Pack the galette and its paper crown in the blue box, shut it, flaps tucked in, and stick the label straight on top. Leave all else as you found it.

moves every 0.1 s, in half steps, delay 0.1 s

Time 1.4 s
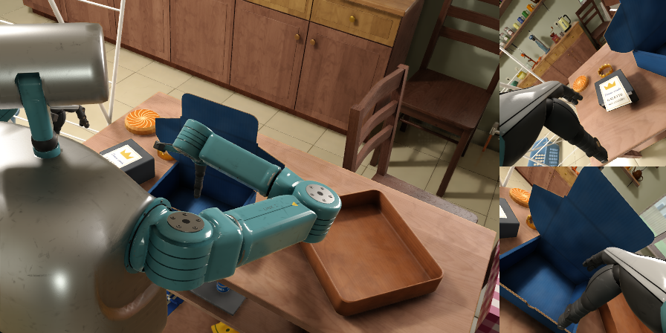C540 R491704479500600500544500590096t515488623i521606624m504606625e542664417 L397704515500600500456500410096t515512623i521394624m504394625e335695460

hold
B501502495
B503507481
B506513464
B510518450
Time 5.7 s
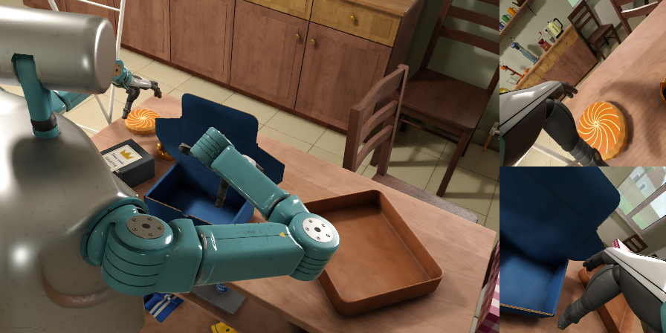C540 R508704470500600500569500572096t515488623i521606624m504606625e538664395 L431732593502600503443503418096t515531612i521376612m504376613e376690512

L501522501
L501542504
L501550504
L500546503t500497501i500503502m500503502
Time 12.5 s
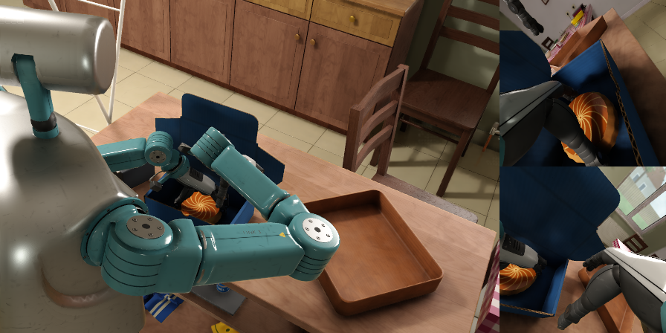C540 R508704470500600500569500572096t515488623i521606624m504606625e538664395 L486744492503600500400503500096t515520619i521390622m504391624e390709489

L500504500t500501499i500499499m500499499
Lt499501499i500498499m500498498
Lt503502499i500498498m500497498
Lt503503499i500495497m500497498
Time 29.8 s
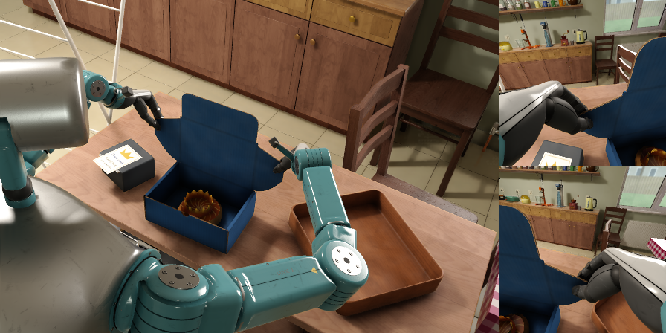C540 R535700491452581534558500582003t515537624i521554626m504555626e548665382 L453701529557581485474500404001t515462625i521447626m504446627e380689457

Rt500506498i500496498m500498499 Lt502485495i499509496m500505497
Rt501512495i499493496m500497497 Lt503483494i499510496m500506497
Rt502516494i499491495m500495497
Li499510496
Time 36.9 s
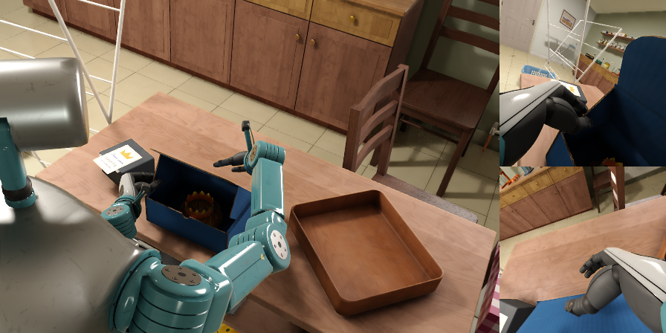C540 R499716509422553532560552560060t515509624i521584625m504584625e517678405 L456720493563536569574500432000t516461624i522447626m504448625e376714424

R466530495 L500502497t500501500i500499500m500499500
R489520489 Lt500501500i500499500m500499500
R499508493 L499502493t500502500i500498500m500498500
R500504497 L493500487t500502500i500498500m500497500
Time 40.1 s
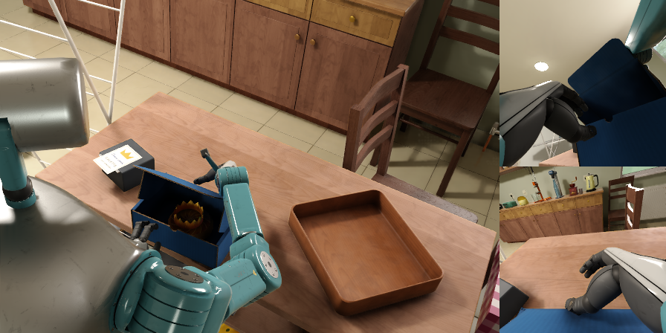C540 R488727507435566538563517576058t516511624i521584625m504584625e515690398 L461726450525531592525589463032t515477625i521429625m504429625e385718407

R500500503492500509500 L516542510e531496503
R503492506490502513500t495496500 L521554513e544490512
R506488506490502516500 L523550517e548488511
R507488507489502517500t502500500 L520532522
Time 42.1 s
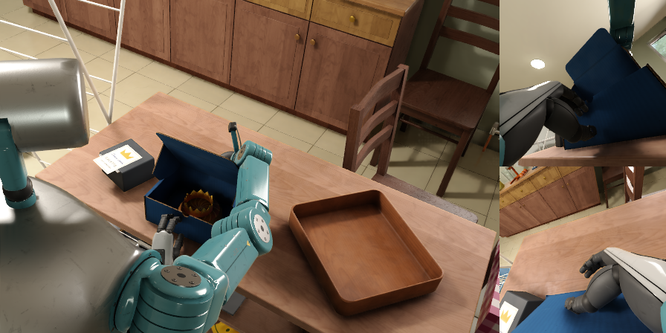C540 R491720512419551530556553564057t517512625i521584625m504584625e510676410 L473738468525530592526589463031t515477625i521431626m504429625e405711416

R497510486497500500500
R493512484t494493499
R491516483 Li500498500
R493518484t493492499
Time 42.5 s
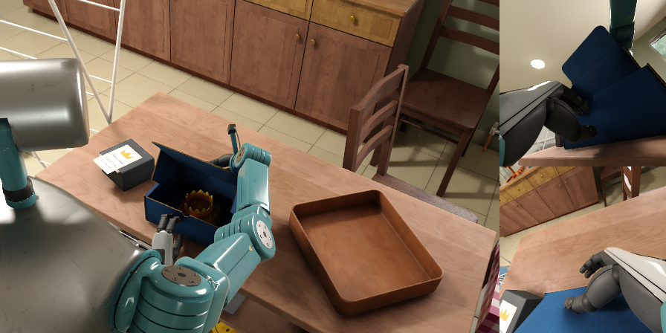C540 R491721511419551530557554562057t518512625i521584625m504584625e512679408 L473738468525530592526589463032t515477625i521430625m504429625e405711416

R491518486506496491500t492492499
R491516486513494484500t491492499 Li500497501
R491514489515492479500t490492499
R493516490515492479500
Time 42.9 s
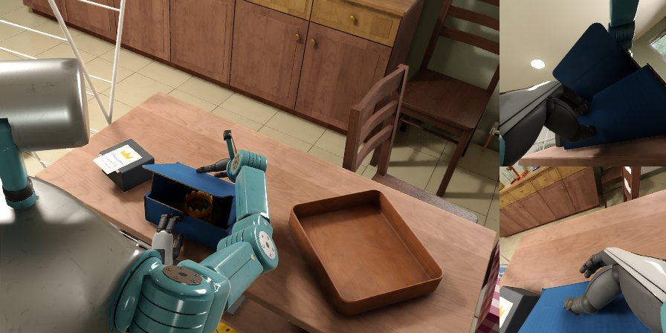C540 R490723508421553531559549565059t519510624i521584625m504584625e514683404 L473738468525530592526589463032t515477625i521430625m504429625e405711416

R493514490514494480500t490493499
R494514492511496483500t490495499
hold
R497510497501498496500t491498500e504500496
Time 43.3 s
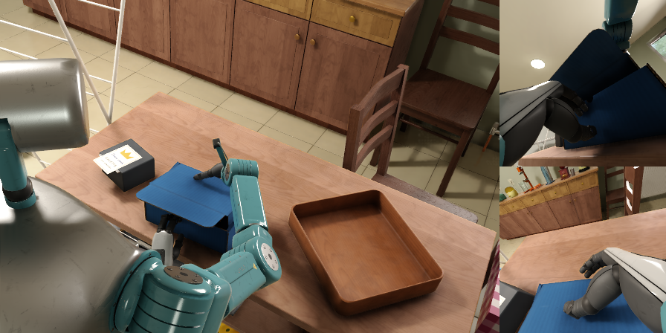C540 R489725507428560534562534571063t515506624i521584625m504584625e515687400 L473738468525530592526589463032t515477625i521430625m504429625e405711416

Rt492499500e506498497
hold
Rt494500500
Rt494501499 L500500500
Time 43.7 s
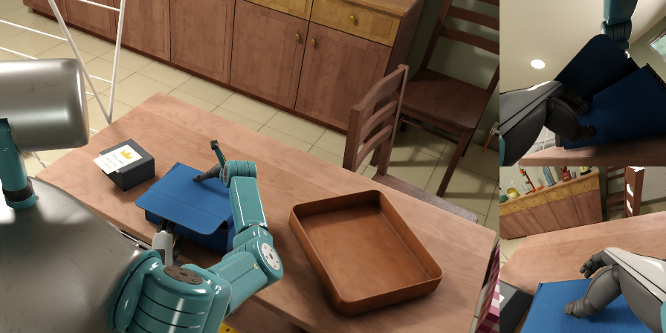C540 R489725507428561534562533572063t513506624i521584625m504584625e516687400 L473738468525530592526589463032t515477625i521430625m504429625e405711416

L491500486
Rt495502499 L481500468
L473500451i500501500
Rt495503500 L468498444
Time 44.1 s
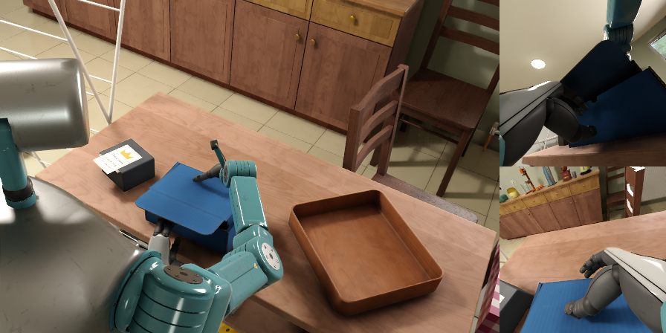C540 R489725507428561534561533572063t513506624i521584625m504584625e516687400 L471738464525531592525589463033t515477625i521427626m504429625e402712415

Rt496504500 L468492447
L470484451i500501500
R501508496501500496500t496505500 L474470461500500500500
R501510496504498493500t497505500 L480456475e460508492
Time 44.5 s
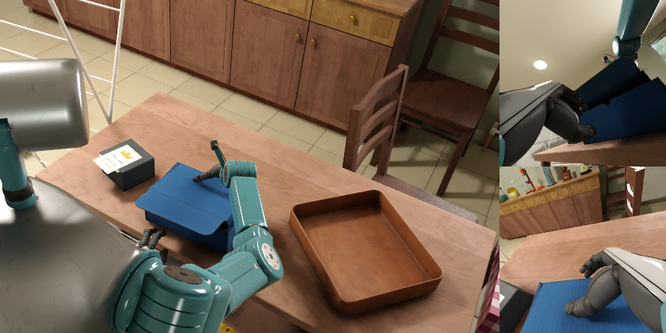C540 R489725507428561534561533572062t514507624i521584625m504584625e516687400 L464736452525531592525589463032t515477625i521429626m504429625e394715412

R500512494508498489500t497505500 L486454486e463508486
R499512496511498483500t497506500 L490460493e470508485
R499514496511498483500 L494476497e484504490
R499514496508498486500t496506499
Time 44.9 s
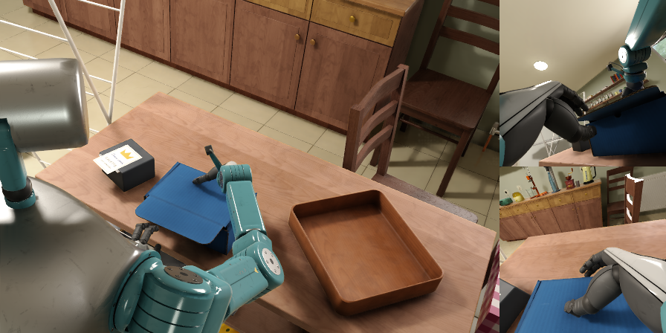C540 R489726507433565537563523574061t515508625i521584625m504584625e516688398 L461727449525531591525589462032t515477625i521429626m504429625e386717410

R500510497506498491500
Rt496506499 L501500501
hold
hold
Rt495506500
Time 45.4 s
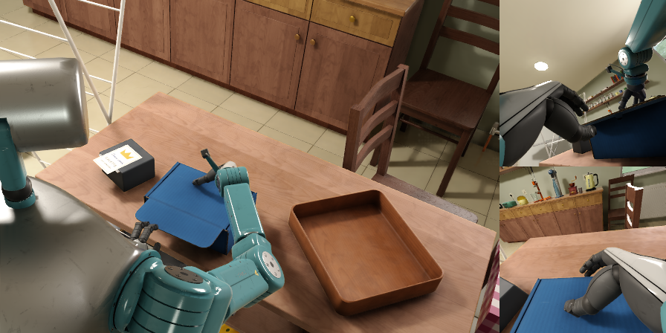C540 R488727506435566538563518576061t516508624i521584625m504584625e517689397 L461726449525531592525589463032t515477625i521429626m504429625e386717410

Rt495507500
L501502501
Rt494507500 L501502504
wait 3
R501512499t494507499 L507504513
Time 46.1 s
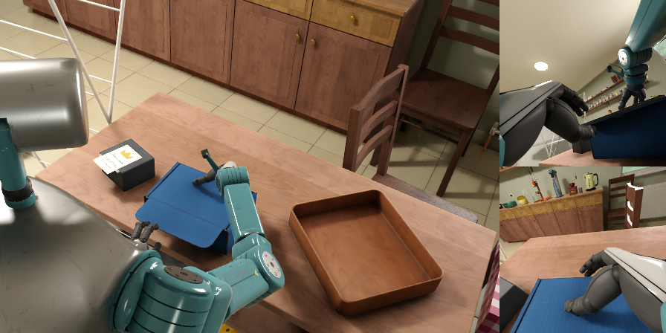C540 R488727506435566538563518576060t516509625i521584625m504584625e517689397 L461726450525531592525589463032t515477625i521429626m504429625e386717410

L513506527t500497500i500505500m500503500
R500512497 L517506534t500491500i500510500m500509500
Rt493507499 L516508535t500493500i500507500m500506500
R500512497 L509510525t500494499i500504499m500502500
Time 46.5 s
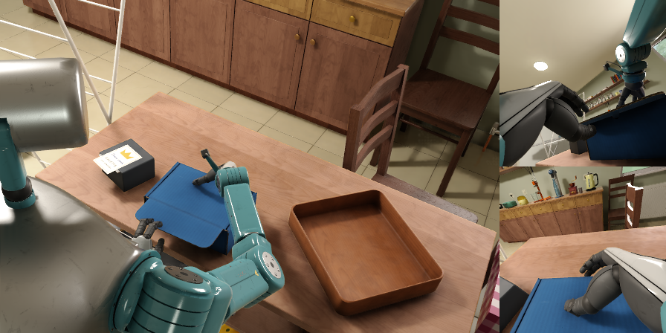C540 R488727506435566538563518576060t516509624i521584625m504584625e517689397 L463727454525531592525589463026t515474625i521433626m504432625e388716411

L499512516t500499500i500504500m500502500
R501512496 L497524509t500496500i500504500m500505500
R501510496 L500536508m500501500
R501508496499500499500 L504542510t500499499i500503499m500501499
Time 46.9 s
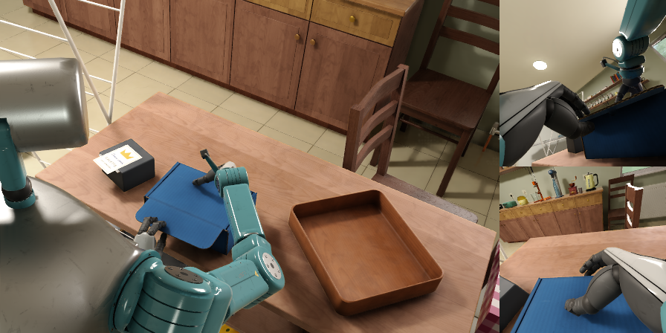C540 R488726506435566538563518576058t516511624i521584625m504584625e517690397 L464730458525531592525589463016t515469624i521440626m504436626e390716412

R503506497497500500500t492504500 L506544514t500496498i500505498m500503498e524494504
R504502499493502504500 L509540520e527492513
R504500501492502509500t493502500 L509534520m500505499e527492510
R504498501489502514500t494501500 L509522520e518492504
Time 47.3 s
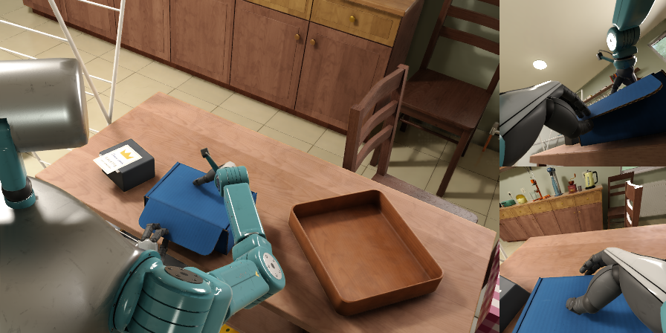C540 R488726505434565537563521575056t514513624i521584625m504584625e517689397 L465738460525530592526590464012t515466623i521442625m504435626e395715413

R504496501486502517500t497499500 L507510518
R504496504485504519500t501498500 L507496516
R503496506482504519500t505496500 L507482513
R504496504482504521500t506496500m499496499 L506466514
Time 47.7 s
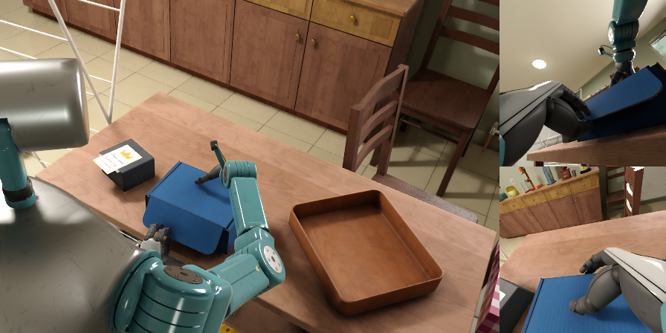C540 R489725506427561533561535571058t509513624i521584625m505588626e517687400 L467740463525530592526589463010t514466623i521442625m504439625e397714414

R503498503482504521500m499494499 L506456514t502496499
R501500501483506517500m499491499 L509452517
R499500501486504514500m499490499 L510450521
R499500501489504511500m499489499 L513452524
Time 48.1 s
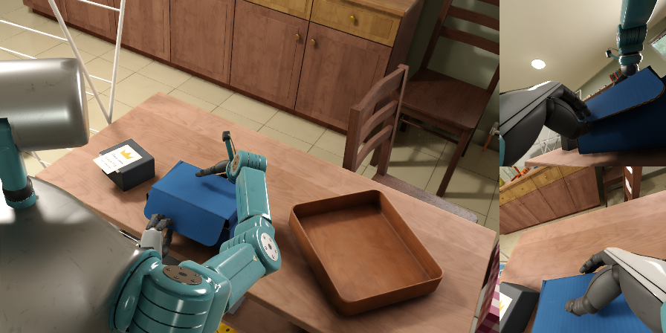C540 R490723507420554528557552564063t515509624i521584625m505590625e514682404 L468732465525531592525589462011t514467623i521444624m504439625e394714417

R497500500492502509500m498488499 L513458527
R499500499m498487499 L513468530496502501500t501496500i499500500
R499500499m498487499 L514478531489506503500t501498500i500497500
R497498500m499488498 L512486528477508503500t501501501i500495501m500499501
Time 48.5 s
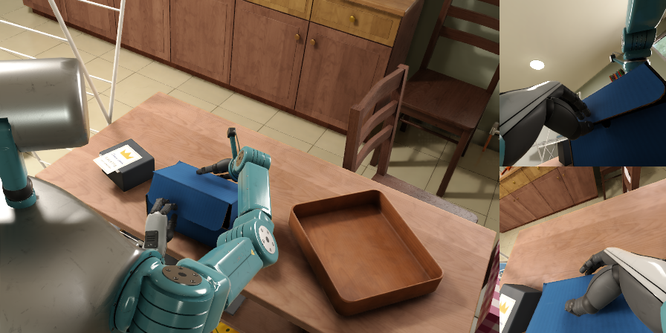C540 R490723507418550527555558560061t515509624i521584625m504587625e513680406 L470724470526532591525589461010t514467624i521444624m504439625e393713421

L509490525469510506500i501493502
L506492520466512506500i500493502
Rm501492499 L504494516468512504500i500493502
Rm501493499 L503496508480508503500i500493502
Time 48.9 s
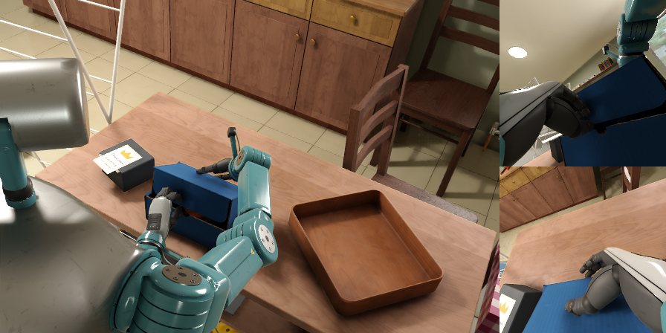C540 R490723508418550527555558560059t515509624i521584625m503582625e513680406 L472722475530551581519580443012t515467624i521442624m504438626e389713425

Rm501494499 L500498503493504501500i501493502
hold
Rm500495499
Rm500496500 L501498501
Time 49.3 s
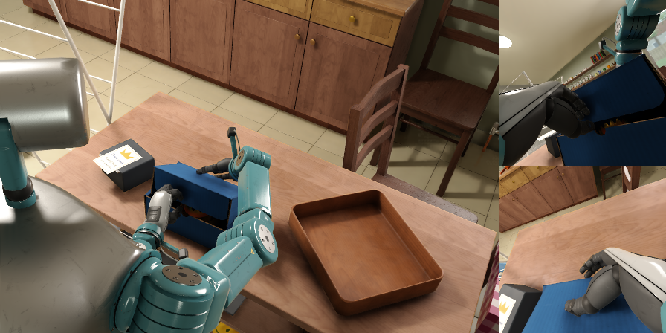C540 R490723507418550527555558560059t515509624i521584625m504581625e513680406 L472722475533558574515574435014t515468624i521439625m504438626e387713425

Rm500497500 Li500495501
R500504497503502497500
R500508494508504491500m500497500
R499510493513500487500m500498500 L499498499
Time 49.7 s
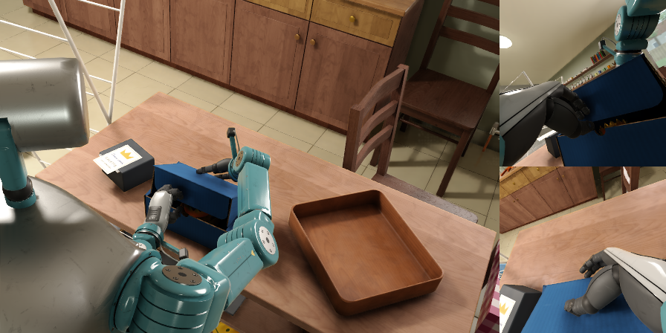C540 R490723507419551528556557560059t516509624i521584625m504582625e513680406 L472722475533558574515574435014t515468624i521438626m504438626e387713425

R494512492513496484500 L496498496
R493514493511496483500t496501500m500500499 L494500492
R491514494511496483500t494502500m500501500 L493500487
R491516494511496483500t493502500 L491498483i501497501
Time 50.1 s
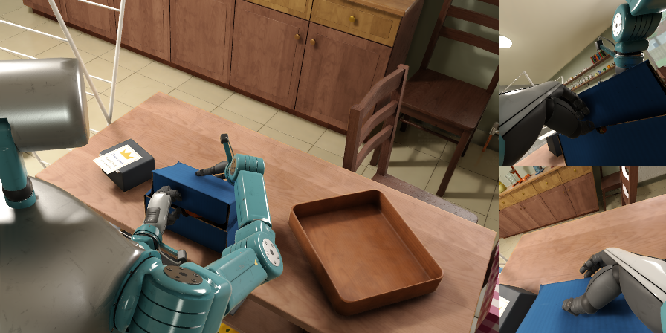C540 R490724507424556532561545566059t520508624i521584625m504581625e516685402 L472722474533558574515574435014t515468624i521438625m504438626e386713425

R493516493511496483500m500501500 L489498480
R491514494511496483500t492502500m500501500 L487498476
R493512496513496482500t492502500m500501500 L486498472t500501500i500498500m500499500
R494508494514496480500t493502499m500501500 L474492472t500505500i499498499m500496500
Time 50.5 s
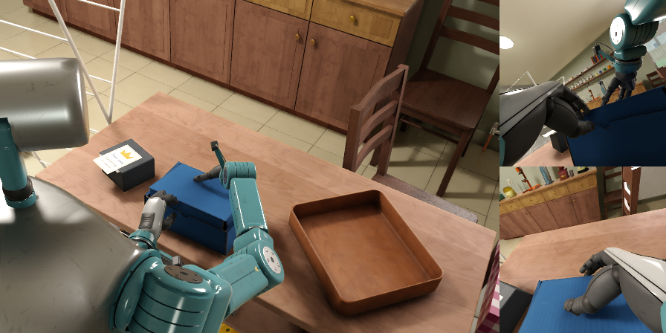C540 R489726506429562535563532571059t516509625i521584625m504583625e516688399 L469722469533558574515574435016t515468624i522435626m504438626e384714423

R496512493514498480500 L457488475501502501500t500501500i499502499m500499500
R499512496514498483500t493500499m500501500e506514483 L438488489503510506500t500506500i500497500m500495500
R499512496514498486500e506514483 L422490505504520510500t500505500i500496500m500495500
R499512496513500490500e503512486 L421496520504528513500
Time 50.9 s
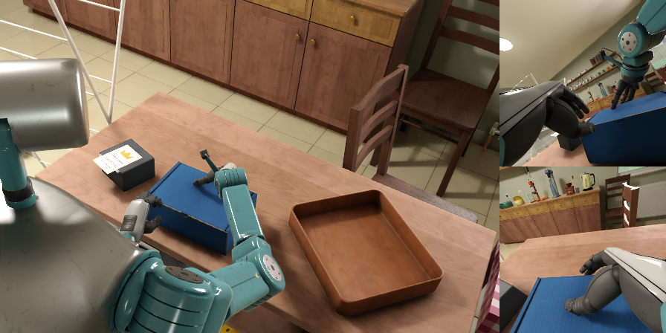C540 R489727505436566540565517574059t515510624i521584625m504584625e517690396 L459720465535558573510576435022t515472625i521434626m504435626e374715422

R499514496e500510489 L427500532506530514500t500503500
R500514497503500497500t493500499e496508493 L431502539507530516500
R500512497 L432504543506532517500
R500498500 L430502546506532517500
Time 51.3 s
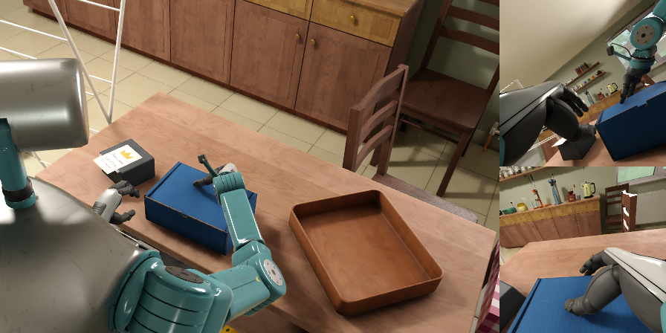C540 R489727505438565544565512575059t516510624i521584625m504584625e518692394 L443720471544560567487578439029t515475625i521431626m504431626e349705432

R501480501t495503500i500498500m500498500 L425502550504530516500
R508460500503498494500t499508500i500492500m500493500 L423500559502528516500
R514450494506496494500t504513501i500487500m500488500 L420498567500528517500
R524460481511490491500t504512501i500488500m500488500 L421494571497522517500e442398516
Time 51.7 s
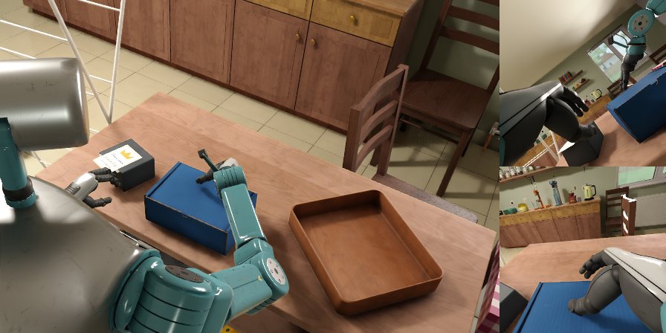C540 R490721505439566544565510575050t512514624i521580625m504580625e519691394 L427720482551564558465577446030t515476625i521431626m504431626e328685438

R537476466517486489500t502510500i500489500m500488500 L426494576494516517500
R544486456518484487500t501500500i500499500m500499500 L431492578493512516500
R545488454521484487500t500499500i500500501m500499500 L436490580492508514500
R545488454521484487500t500503500i500497500m500498500e556488443 L444494568492506511500
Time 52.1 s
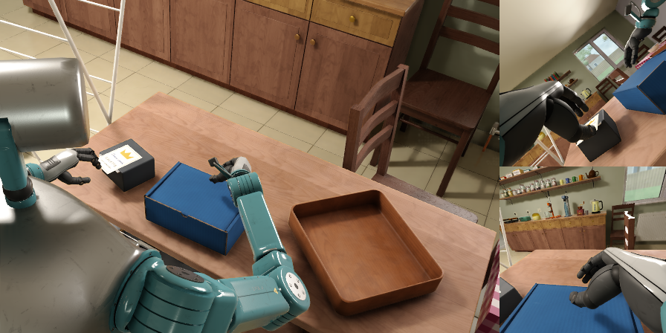C540 R498716498440566546558496582031t515524624i521570625m504570625e528691387 L412719498549572549450569448030t515476625i521431626m504431626e318667440

R545488454520484486500t501505499 L458496551494504509500
R542486457518484487500t500501500i500498500m500499500 L476496530497502506500
R535490462515486490500t500501500i500499500m500499500
R522494477508492494500t500506499i500496499m500498499
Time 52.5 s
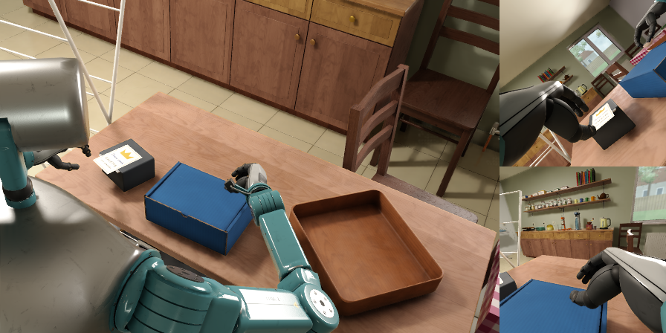C540 R507713489441565548547478586026t515526624i521567625m504568625e539688375 L404718507546577545445564447030t515476625i521431626m504431626e316661440

R508498491503496497500t500499500i500499500m499500500
Rt500505499i500496499m500498499 L500502500
R500500500500500500500t500498501i500502501m500500501
hold
hold
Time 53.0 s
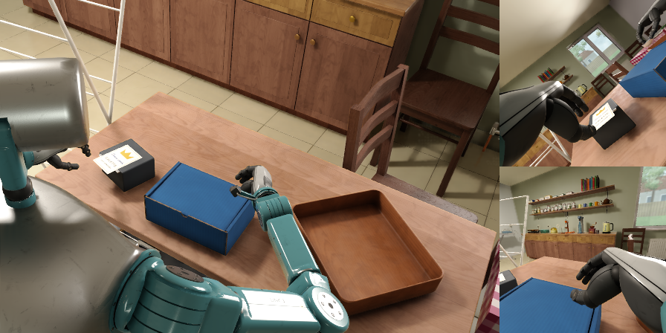C540 R509713487442565549544475586022t515529624i521565625m504566625e542685372 L404718507546576545445564447030t515476625i521431626m504431626e316661440

Ri500501500
R499502501
hold
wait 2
L509518508503500497500
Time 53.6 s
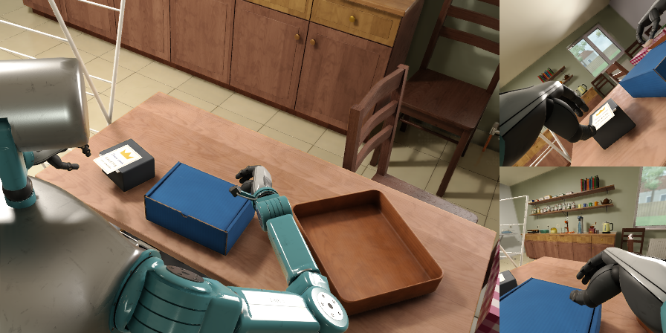C540 R509713487442565549544475586024t515527625i521567626m504566626e542685372 L404718507546576545445564447030t515476625i521431626m504431626e316661440

L516536515507500493500
L521546521508500491500
L523546522508500491500
L524540521507500493500
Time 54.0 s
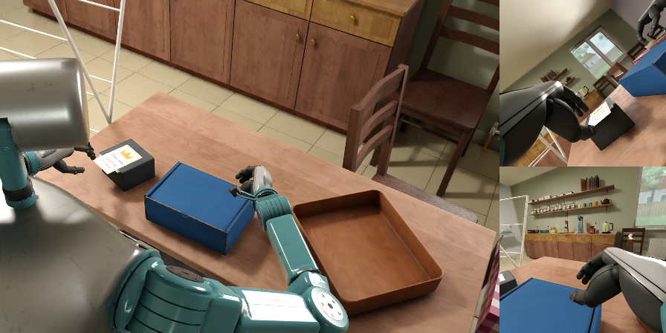C540 R509713487442565549544475586024t515527625i521567626m504566626e542685372 L407724510549573548447569450030t515476625i521431626m504431626e319668441

L523528520506498494500t500496500i500503500m500504500
L521514521t500494500i500506500m500506500
L519508518501500499500t500494500
L516502518t500495500i500506500m500506500
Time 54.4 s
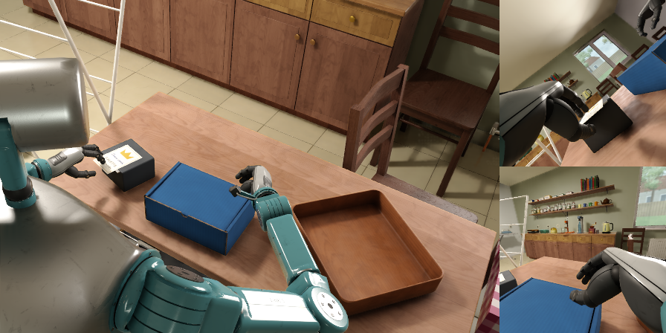C540 R509713487442565549544475586024t515527625i521567626m504566626e542685372 L412730515552569551451573452024t515473625i521433626m504434626e326677443

L516500515t500496500i500506500m500506500
L510500510t500495500i500506500m500506500
Lt500495500i500506500m500506500
Lt500495500i500506500m500506500
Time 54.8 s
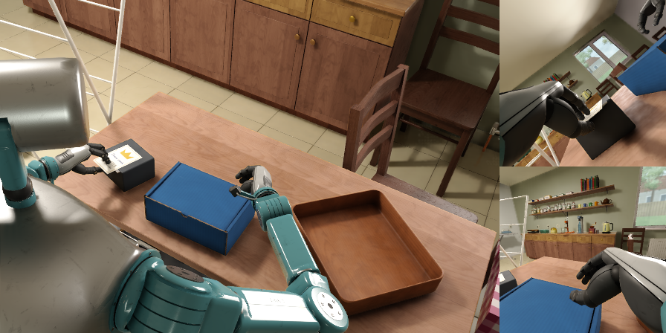C540 R509713487442565549544475586024t515527625i521567626m504566626e542685372 L415730518553568551451573453011t515467625i521441626m504441626e329679445

Lt500497500i500506500m500501499
Lt500498499i500503499m500503498
Lt500495498i500503498m500504498
L500500500m500503499
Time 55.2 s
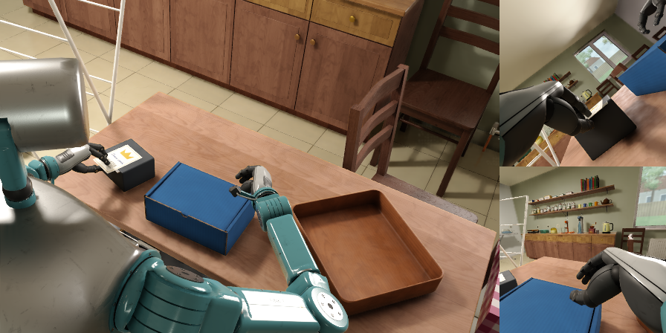C540 R509713487442565549544475586024t515527625i521567626m504566626e542685372 L415730518553568551451573453006t515465625i521445626m504443626e329679445

hold
hold
L501494501
L503484503
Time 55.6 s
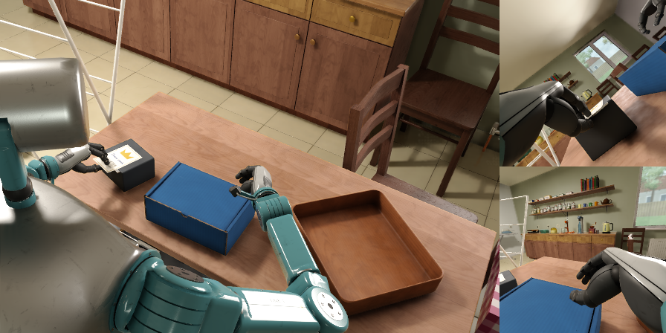C540 R509713487442565549544475586024t515527625i521567626m504566626e542685372 L415730518553568551451573453004t515464624i521445625m504444626e329679445

L504474504
L504466504
L504452504e487474504
L504440504
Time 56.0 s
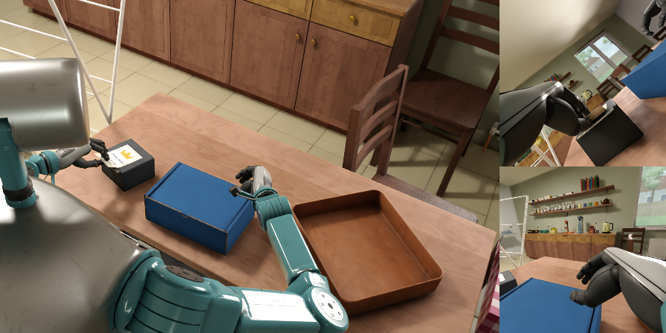C540 R509713487441565549544475586024t515527625i521567626m504566626e542685372 L416725518552568551451573453000t515461623i521447625m504446625e328677445

L503434503
L506432503
L513430501501498499500
L525434494
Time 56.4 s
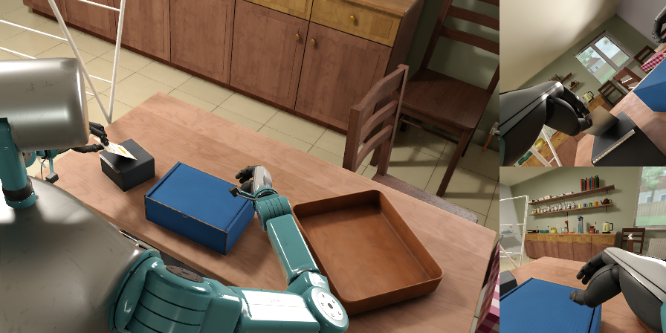C540 R509713487442565549544475586024t515527625i521567626m504566626e542685372 L417712519552568551451573453000t515461623i521447624m504446625e324670446

L552456478503494497500
L576482463504490496500
L590498454506486494500e553532532
L594502453507486496500
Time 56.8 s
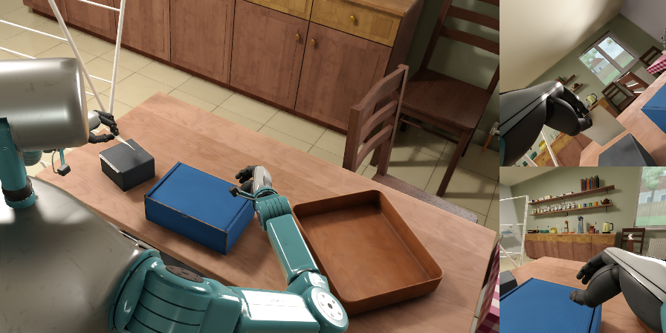C540 R509713487442565549544475586024t515527625i521567626m504566626e542685372 L427702515552566555454575452000t515461623i521447624m504446625e327669450

L594502453507486496500
R501500501 L593502451506486497500
L593502451507486496500e593556513
L594502453507488496500e599554508
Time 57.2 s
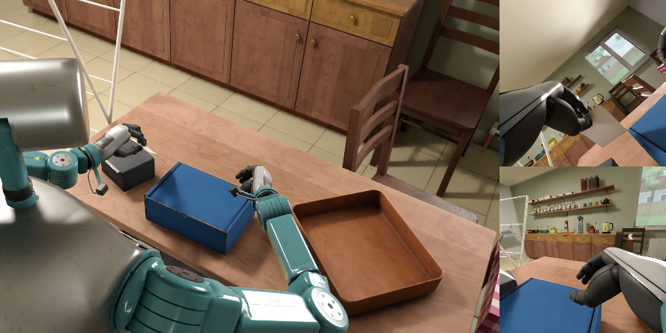C540 R509713487442565549544475586024t515527625i521567626m504566626e542685372 L447702505547562563462579451000t515461623i521447624m504446625e343680455

L594502453506488494500e605554499
L593504454506486494500e609550489
L593502454507486496500e612542481
L590500454507488496500e609534475
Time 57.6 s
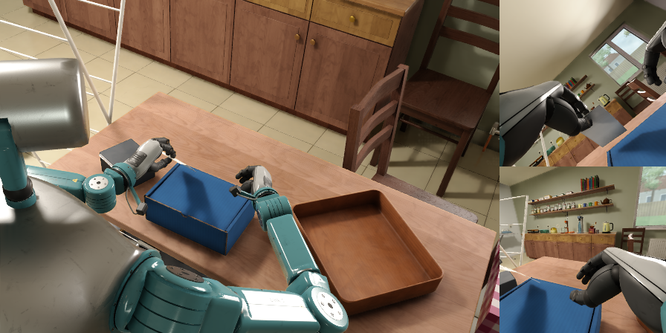C540 R509713487442565549544475586024t515527625i521567626m504566626e542685372 L467702496543557570470582452000t515461623i521447624m504446625e365691455

L573502460504490496500e590524474
L554502471503492497500e566516478
L528500486
hold
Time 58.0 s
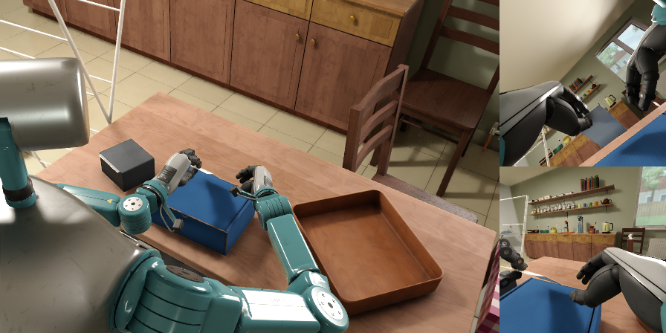C540 R509713487442565549544475586024t515527625i521567626m504566626e542685372 L483703488539553575476585453000t515461623i521447624m504446625e385696450

hold
hold
hold
L500520497499498496500
